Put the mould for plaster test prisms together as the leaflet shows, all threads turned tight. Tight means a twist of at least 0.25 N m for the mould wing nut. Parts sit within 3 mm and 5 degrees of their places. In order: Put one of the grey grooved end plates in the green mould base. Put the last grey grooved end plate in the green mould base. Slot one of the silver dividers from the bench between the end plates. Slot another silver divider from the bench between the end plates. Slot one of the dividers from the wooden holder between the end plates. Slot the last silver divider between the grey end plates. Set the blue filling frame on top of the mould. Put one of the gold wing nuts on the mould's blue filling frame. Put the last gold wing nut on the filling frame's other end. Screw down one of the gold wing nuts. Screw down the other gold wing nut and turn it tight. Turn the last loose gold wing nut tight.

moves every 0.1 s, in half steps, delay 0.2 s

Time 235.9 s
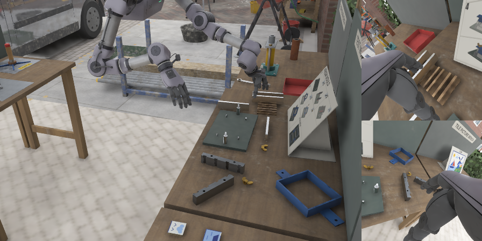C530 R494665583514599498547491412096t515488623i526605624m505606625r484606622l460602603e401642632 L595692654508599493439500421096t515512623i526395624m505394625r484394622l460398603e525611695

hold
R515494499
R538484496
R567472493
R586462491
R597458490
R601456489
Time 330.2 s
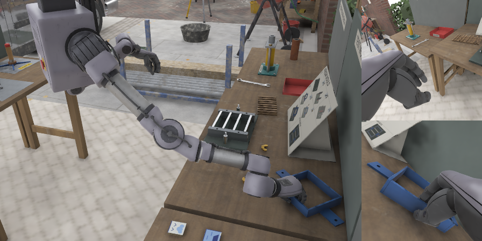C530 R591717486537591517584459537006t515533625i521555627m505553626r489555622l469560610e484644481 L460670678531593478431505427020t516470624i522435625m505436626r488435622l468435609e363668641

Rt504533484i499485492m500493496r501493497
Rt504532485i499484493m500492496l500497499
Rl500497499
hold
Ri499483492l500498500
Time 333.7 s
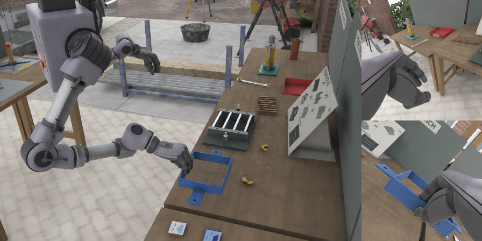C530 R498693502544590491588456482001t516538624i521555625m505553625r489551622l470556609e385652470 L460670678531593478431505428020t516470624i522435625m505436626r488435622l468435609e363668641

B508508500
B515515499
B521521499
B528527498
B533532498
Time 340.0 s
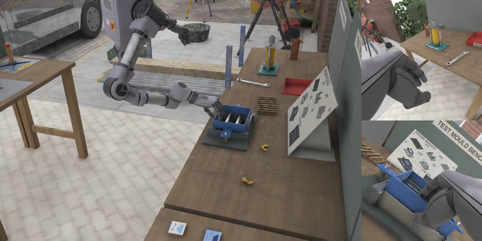C530 R537704618544589491588455482021t515529624i522565626m505564626r488564622l468565609e426652588 L504670796530593477429505430020t516470624i522435625m505436626r488435622l468435609e406668763

R500442500
R500446500
R500460500
R500480500
hold
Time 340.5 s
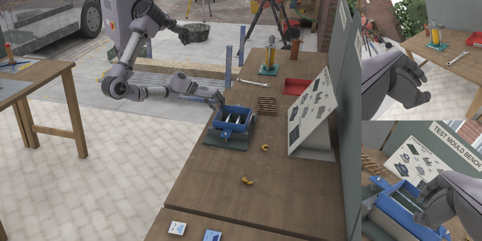C530 R537693618544589491588455482021t515529624i522565626m505564626r488564622l468566609e425649585 L504670796530593477429505430020t516470624i522435625m505436626r488435622l468435609e406668763

hold
hold
Rt500496501i501506501m500496497r500500499
Rt500484503i502519503m500485485r501490493l501495499
Rt500469501i503528501m500479468r502477475l504479488
Rt500465498i503532498m500486460r501476455l506470468
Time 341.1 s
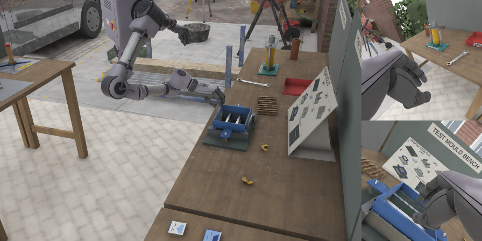C530 R537689618544589491588455482023t515527625i522568626m505562624r488564621l468565609e425648584 L504670796530593477429505430020t516470624i522435625m505436626r488435622l468435609e406668763

Rt500474496i502523496m500494465r500488455l504479457
Rt500486497i501512497m500500482l501494467
Rm500500492r500501489l499502482
Rr500500496l500501493
hold
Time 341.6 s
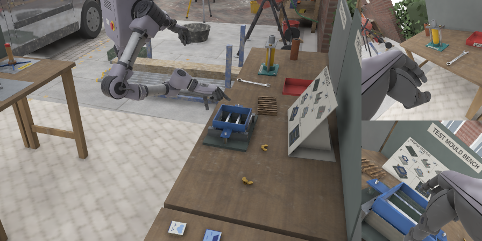C530 R537689618544589491588455482069t515489623i526602626m505544576r489540569l473537564e425648584 L504670796530593477429505430020t516470624i522435625m505436626r488435622l468435609e406668763

R500498498t500501501i500501500
R502488490498504501500t500505502i500498500
R505478477495508503500t500508502i499494500
R512480456492512506500t500511501i499491499
R517490436488518509500t500511500i499491499
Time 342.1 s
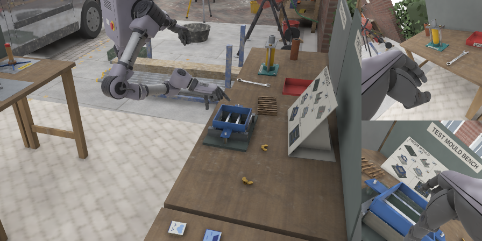C530 R537688617543590490588455481066t515491624i525599626m505544575r489540566l473537560e426648583 L504670796530593477429505430020t516470624i522435625m505436626r488435622l468435609e406668763

R521504417485524513500t500509499i499491499
R522518405482528514500t500509499i500495500
R524524397482530516500t500504500i499494500
R527526393481530518500t500505500
R526526395481530518500t500504500i500495500m500500499
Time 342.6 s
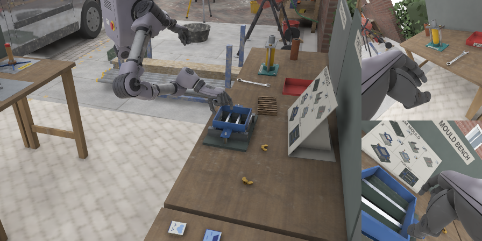C530 R541687600533591475588461472045t515505624i524586625m505544575r489540566l473537560e441640566 L504670796530593477429505430020t516470624i522435625m505436626r488435622l468435609e406668763

R526526395481532520500t500512500i499489500m500500497r500500498l500501498
R526526397483530521500t500501500i500499500m500499500r500501500l500501500
R527526393485530521500t500499500i500502500m500500501r500500501
R527526391485530521500r500500501l500500501
R527526393487530520500
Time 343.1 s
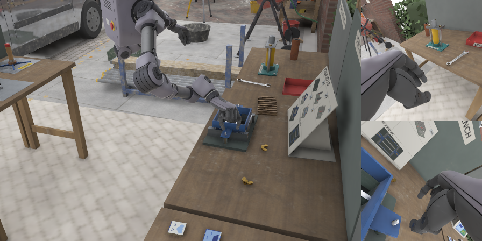C530 R547695570506589455583471453032t515514624i523578625m505543573r489540565l473538559e464627555 L504670796530593477429505430020t516470624i522435625m505436626r488435622l468435609e406668763

R524528397489530522500
R527528393489530522500
R527528393489530522500
R527528393491530522500
R526528397491528521500
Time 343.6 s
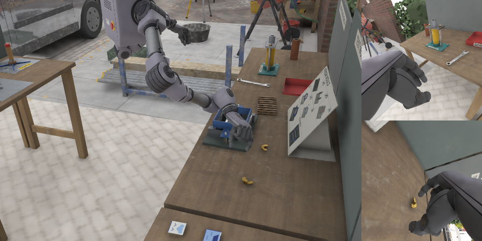C530 R552701542476582448573480435037t515511624i524581625m505544574r489540566l473538560e475628556 L504670796530593477429505430020t516470624i522435625m505436626r488435622l468435609e406668763

R525528403491526521500
R519526418494522519500
R514520438496516516500
R509512463498510508500
R503508486
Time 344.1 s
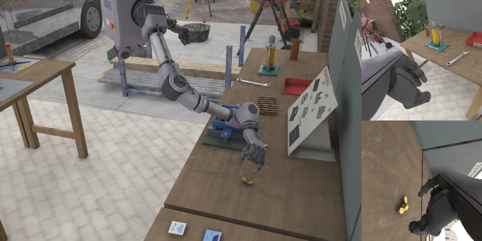C530 R557707518450572452559488420037t515511624i524581625m505544574r489540566l473538560e489644570 L504670796530593477429505430020t516470624i522435625m505436626r488435622l468435609e406668763

hold
R500502502498498500500
hold
hold
R498518500
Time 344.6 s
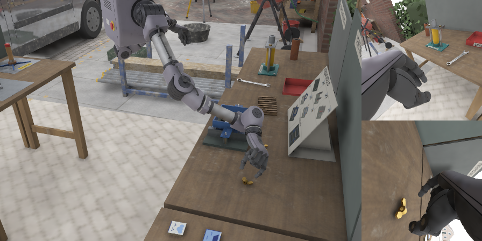C530 R558708515447571453557488419037t515511624i524581625m505544574r489540566l473538559e494646575 L504670796530593477429505430020t516470624i522435625m505436626r488435622l468435609e406668763

R498534500
R498544500
R500540500
R500532500
R500524500
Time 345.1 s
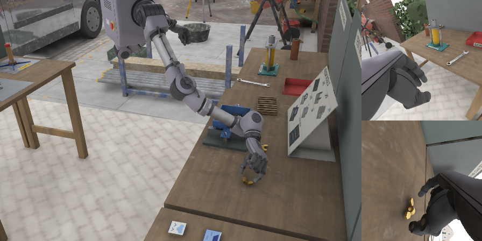C530 R557715515447571453557488419037t515511624i524581625m505544574r489540566l473538559e496649580 L504670796530593477429505430020t516470624i522435625m505436626r488435622l468435609e406668763

R500514500
hold
hold
Rt502503500i500498500
Rt502507500i500495500
Rt502506500
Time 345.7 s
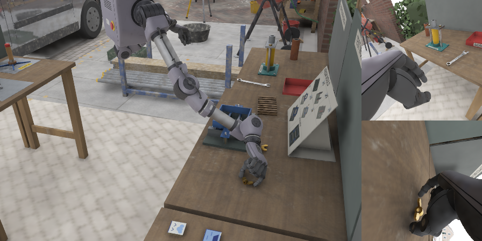C530 R558719515447571453557488419037t513510624i524581625m505544574r489540566l473538559e500651584 L504670796530593477429505430020t516470624i522435625m505436626r488435622l468435609e406668763

Ri500495500
Rt502504500i500495500
Ri500495500
Rt502504500i500495500
Rt501500500i500499500
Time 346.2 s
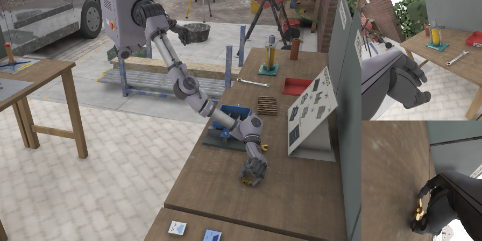C530 R558719515447571453557488419029t514515624i523574625m505544574r489540566l473538559e500651584 L504670796530593477429505430020t516470624i522435625m505436626r488435622l468435609e406668763

Rt502505500i500496499m500500499r500500499
Rt502509499i499492498m500500497r500500497l500500498
Rt502513499i499490498
Rm500500497r500500497l500500497
Rt502513498i499490498m500500497r500500497
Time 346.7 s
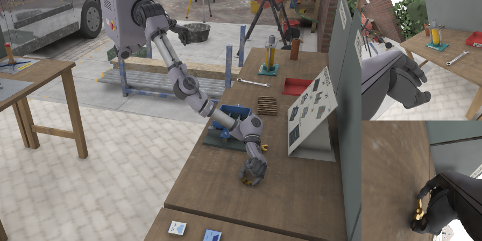C530 R557719515447571453557488419027t513515624i523572625m505544573r489540564l473538559e500651584 L504670796530593477429505430020t516470624i522435625m505436626r488435622l468435609e406668763

Ri499489498m500500497l500500498
Rm500500497r500500497l500500498
R500498500m500500497r500501497l500500498
R500488500500500502500
R500474500t502511499m500500497r500501497l500501498
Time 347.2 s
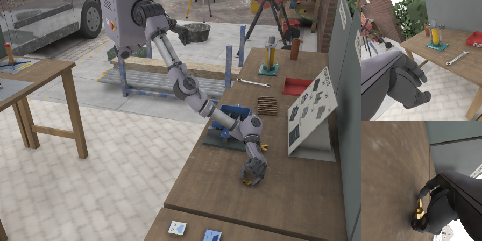C530 R557719515448571453557488419026t513517624i523572625m505544568r489540560l473538555e500651584 L504670796530593477429505430020t516470624i522435625m505436626r488435622l468435609e406668763

R505458503499498496500
R510450509500496492500m500500497r500501498l500501498
R518450521501494486500
R527456533503492480500
R536470547504490472500m500501499r500501499l500501499
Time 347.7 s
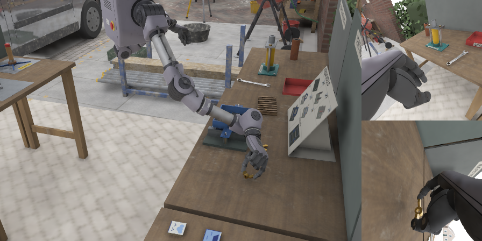C530 R559710516451572451558486420026t513517624i523572626m505544564r488542556l473539552e494648577 L504670796530593477429505430020t516470624i522435625m505436626r488435622l468435609e406668763

R540482557506488466500
R538488564509486463500t502510499i499490498l500501499
R536488568511486463500t502508499i499491498
R530488573514486466500t502510499i499490498
R525488578518486467500t502511499i499489498
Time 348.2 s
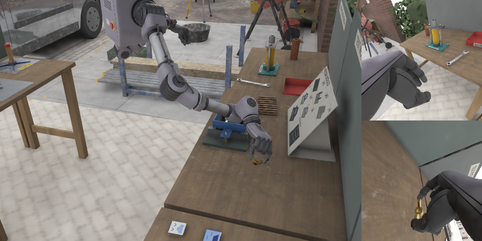C530 R569704530478585451561473425027t514517624i523572626m505545563r488543555l472540551e487644569 L504670796530593477429505430020t516470624i522435625m505436626r488435622l468435609e406668763

R520486583520486468500t502512498
R515484586522488468500
R510482591523488471500t501510499i499490498
R503482591525488473500t501511499i499489498
R499480594529488474500i499488497
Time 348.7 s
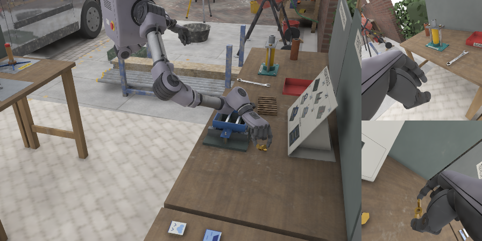C530 R576701551509593465560467427026t514517624i523572626m505545563r488543555l472540551e481641565 L504670796530593477429505430020t516470624i522435625m505436626r488435622l468435609e406668763

R492478595530490476500t502512498
R488474596532490477500
R482472594534490479500
R476470593535490481500
R472468594537492484500
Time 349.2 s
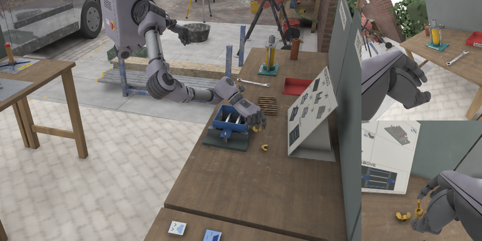C530 R576695577533594491560472425026t513517624i523571626m505545563r488543555l472540551e475638562 L504670796530593477429505430020t516470624i522435625m505436626r488435622l468435609e406668763

R468466593536492486500
R465464590538492488500
R461460589540492489500
R460458585539494491500
R459464581539494493500
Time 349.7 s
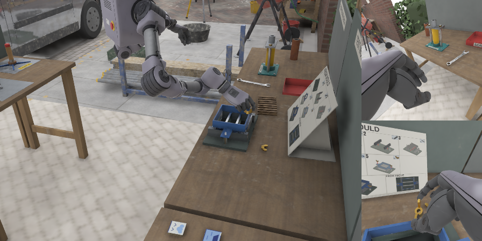C530 R568686602545586523562488423026t513517624i523571625m505545563r488543555l472540551e471633558 L504670796530593477429505430020t516470624i522435625m505436626r488435622l468435609e406668763

R460474573536496494500
R465498555528496496500
R474522541521496499500
R484544525513498499500t502511499i499490498
R495550511t502507499i499494499r500500501
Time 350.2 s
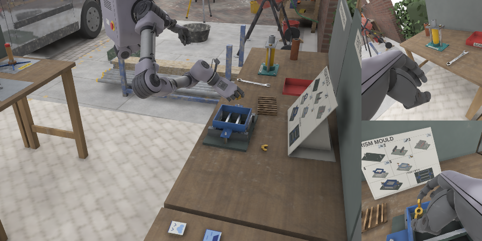C530 R559680620549573548565506424026t513517624i523571625m505545563r488543555l472540551e461636560 L504670796530593477429505430020t516470624i522435625m505436626r488435622l468435609e406668763

R499538504502500500500t502505499i500496499m500500502r500499502l500499501
Rm500499503r500499503l500499502
hold
Rt501507500i499493499
Rt501508500i499491499 B499499500
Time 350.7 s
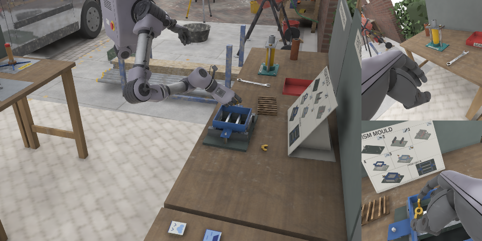C530 R558688623549571551565509425027t514516624i523573625m505544565r488542558l472539552e450648572 L504670796530593477429505430020t516470624i522435625m505436626r488435622l468435609e406668763

Rt501510499i499490498m500501499r500500499l500500499 B495496502
Rt501511499i499490498m500501498r500501498 B488490506
Rt501507499i499493498l500501499 B478482511
Rt502505499i500496499m500499500r500499500 B468473516
Rm500499502r500499502l500500501 B461467519
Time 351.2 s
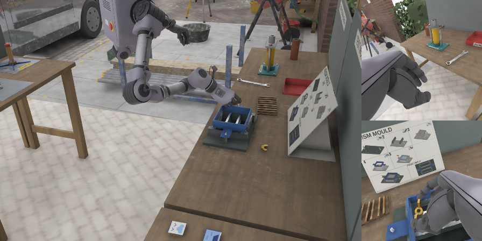C530 R557688621548571552566510426027t513517624i523572626m505545564r488543557l472539552e450648569 L501669794530593477430505429020t516470624i522435625m505436626r488435622l468435609e404668761

Rt502506499i500495499 B455461522
Rt501507500i500493499 B452458524
Rt500508499i499492498m500501499r500500499 B448455526
Rt500510499i499491498m500501498r500501498l500500499 B448455526
Rt501511499i499490498 B448456526
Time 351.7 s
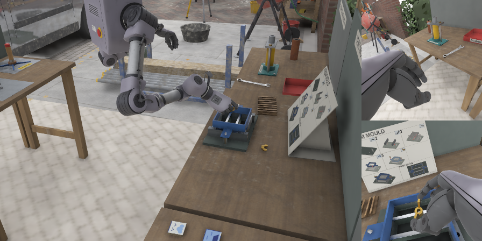C530 R549688604544571555571509431027t514516624i523572625m505544566r488542558l472540553e447648546 L481670772532593479435505424020t516470624i522435625m505436626r488435622l468435609e388668734

Rt502512499i499489498m500500498l500501498 B451458525
R500500500r500500499 B455461523
B461466520
Rt502507499i499492499 B468473516
Rt502504499i500495499m500500501r500500501l500499501 B476480512
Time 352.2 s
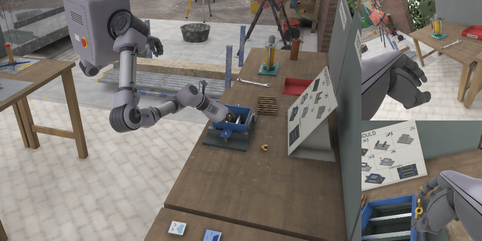C530 R543688583539571559577509437026t513517624i523572626m505545563r488543556l472540551e446648517 L460670745533593482442505419020t516470624i522435625m505436626r488435622l468435609e370668698

Rm500500502r500499502l500499502 B485487507
Rm500500503
Rt501506500r500499502
Rt501508500i500493499r500500501
Rt501509499m500500499
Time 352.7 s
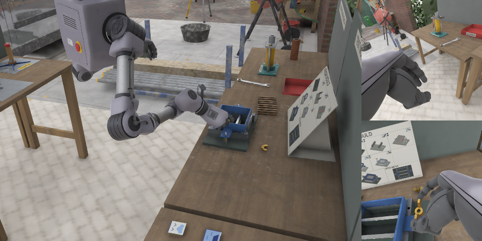C530 R541688576537571560579509440027t514516624i523572625m505545565r488542558l472540553e447648504 L453670735534592483445505417020t516470624i522435625m505436626r488435622l468435609e364668682

Rt501510498i499491498m500500498r500501498l500500499
Rt501508499i499492499
Rt501504500i500494499r500500499
Rt502506500i500493499m500500501r500500501
Rt502505500i500495499l500500501
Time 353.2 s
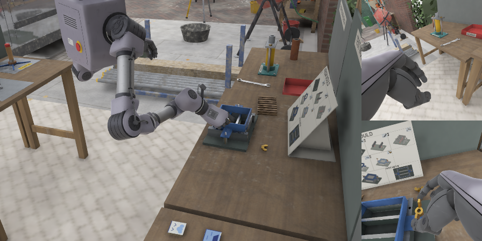C530 R541688577537571560579509440026t513517624i523572626m505545564r488543557l472540552e447648504 L454670735534593483445505417020t516470624i522435625m505436626r488435622l468435609e364668683

Rm500500502
Rt501506499r500499501
R502512500l500499501
R504528501500500502500
R505542503499500504500m500499501r500500501
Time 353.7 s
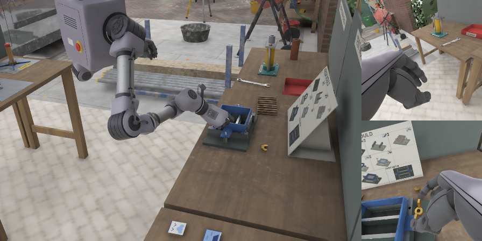C530 R541688577537571560579509440027t514516624i523572626m505545566r488542558l472540553e447648504 L453670735534593483445505417020t516470624i522435625m505436626r488435622l468435609e364668683

R505544503501500504500t500507499i499493498m500499500
R504536501t500508499i499492498m500500499r500501499l500501499
R502524500t501509499i500491498m500501498r500501498
R500516500t502511499i499490498m500501498l500501498
R500512500t502512499i499489498m500501498r500501498
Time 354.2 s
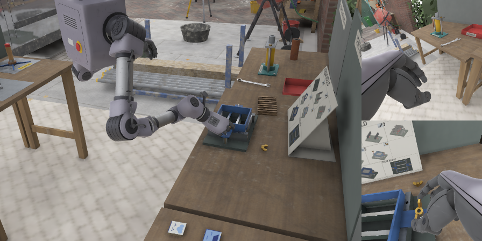C530 R542697577536572560579512440026t513517624i523572625m505544566r488542558l473539553e443654510 L453670735534593483445505417020t516470624i522435625m505436626r488435622l468435609e364668683

R500512500
R500514498
R500510500t502510498i500491498m500500499
Rt502509499i500493499
Rt502511498i500492498
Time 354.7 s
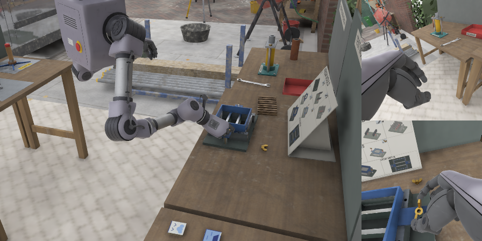C530 R542700577536571560579511440027t513516624i523571625m505545563r488543556l472540551e442655512 L453670735534593483445505417020t516470624i522435625m505436626r488435622l468435609e364668683

Rt501512498i499491498
hold
Rt501506500i500495500
Rt500500501i500500501
Rt500499500i500501500
Rt500499500
Ri500501499
Rt500499500i500502500
Rt500495500i500506500m500500501r500499501l500500501
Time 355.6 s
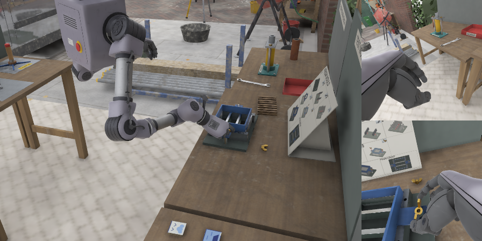C530 R542701577536572560579511440030t514514624i523573625m505545563r488543556l472540551e442656513 L453670735534593483445505417020t516470624i522435625m505436626r488435622l468435609e364668683

Rt501494500i501508500m500499505r500498504l500499504
Rt501496500m500498507r500497507l501498505
Rt501500500m500498508r500498507l501498506
R500486500t501502500m500500506r500499505
R500466500m500500504r500500503l500500503
R506450499498494501500m500500503r500500502
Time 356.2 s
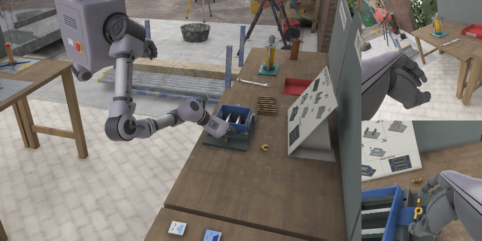C530 R542701577536572560579511440038t514509624i524581625m505543569r489540562l473538556e442656513 L453670735534593483445505417020t516470624i522435625m505436626r488435622l468435609e364668683

R513450497496490501500
R519460496493482503500m500500501
R526476496493474503500
R532492495491468504500
R536502494489464504500
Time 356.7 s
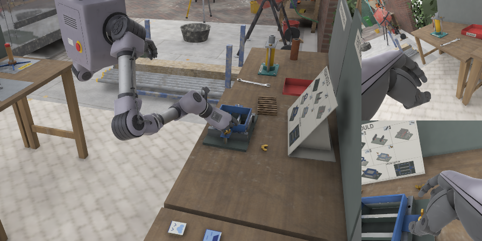C530 R544691577531573560583511445036t515511624i524582625m505543574r489540566l473538559e452646503 L453670735534593483445505417020t516470624i522435625m505436626r488435622l468435609e364668683

R536508494489462504500
R536510494489464502500
R536510494487464501500
R538508496488462499500
R538508495488462499500
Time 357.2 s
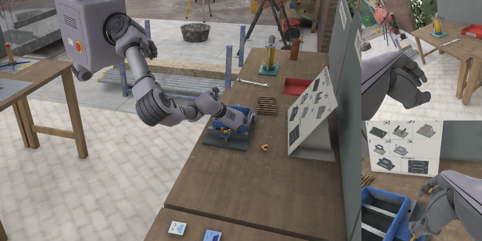C530 R552691575510580560596510472037t515511624i524582625m505543574r489540566l473538559e475625493 L454670735534593483445505417020t516470624i522435625m505436626r488435622l468435609e364668683

R536510494488464499500
R536510496488464497500
R535510498488462497500
R536510496489462495500
R534510496489464495500
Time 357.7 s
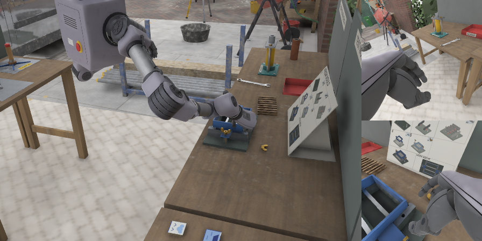C530 R560694574493585552600508500037t515511624i524582625m505543574r489540566l473538559e484622495 L454670735534593483445505417020t516470624i522435625m505436626r488435622l468435609e364668683

R534510496487464495500
R535510498487460493500
R533510498489460493500
R533510498489462493500
R534510496490462491500
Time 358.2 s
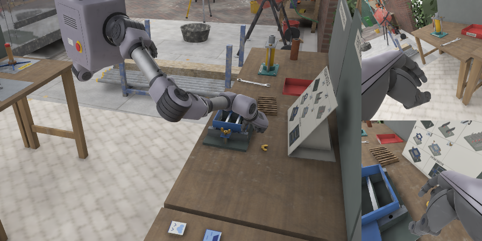C530 R570697572480590538593506535037t515511624i524582625m505543574r489540566l473538559e490629502 L453670735534593483445505417020t516470624i522435625m505436626r488435622l468435609e364668683

R533510498492462492500
R534510496492462490500
R534510496492462490500
R532510495492462490500
R531510497492462490500
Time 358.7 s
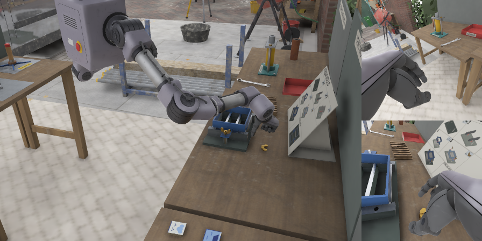C530 R578699571476594524577503564037t515511624i524582625m505543574r489540566l473538559e497638515 L453670735534593483445505417020t516470624i522435625m505436626r488435622l468435609e364668683

R531514497494464488500
R528524496494470490500
R519532496496476493500
R513538499497484495500
R508530500499490496500
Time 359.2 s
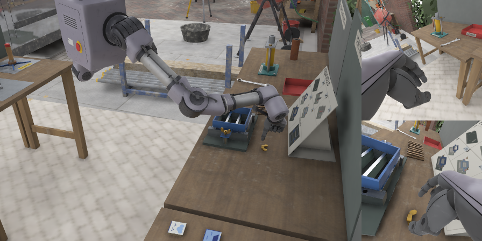C530 R586703569479597512554502584037t515511624i524582625m505543574r489540566l473538559e506642531 L454670735534593483445505417020t516470624i522435625m505436626r488435622l468435609e364668683

R502514499499496498500
R500502498
hold
hold
R500510500
